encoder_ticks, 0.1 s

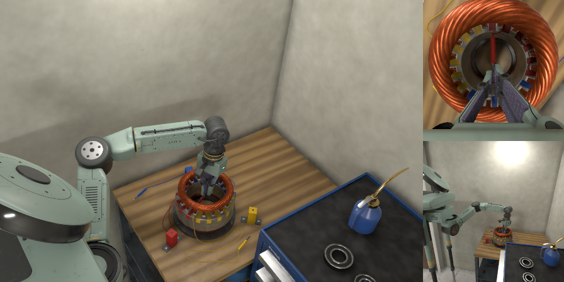R joints -70 108 88 93 -112 -96 -43, 696 190 912, -10 -3 -99, -34 94 0, 2. Torso joints 605. Base. Camera 107 -551 1989, 46 58 -67, 81 -59 5
1251,3279,3046,3101,770,960,1556,2,605,0,0,2048

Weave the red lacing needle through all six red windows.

1251,3279,3046,3101,769,959,1555,0,605,0,0,2048
